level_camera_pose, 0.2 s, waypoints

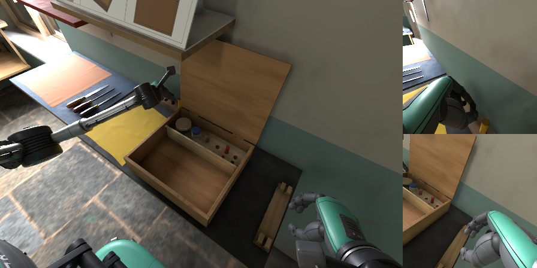R 208 413 110, -17 96 24, 42 -15 90, 26, tips 15 26 124, 24 67 126, 7 67 125, -10 40 66, -21 39 59. L -109 508 598, 47 79 39, 59 4 -81, 3, tips 15 -33 125, 16 -58 125, 6 -43 74, -10 -40 66, -22 -40 59. Base. Camera 566, 2 78 62, 100 -3 0
R552603278483596524542485590026t500500500i500500500m500500500r500500500l500500500 L473627400547579539559504419003t500500500i500500500m500500500r500500500l500500500 B500500500

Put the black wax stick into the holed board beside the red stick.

L473625400547579539559504419000t501488496i501510497m500500497r500500497l501500498
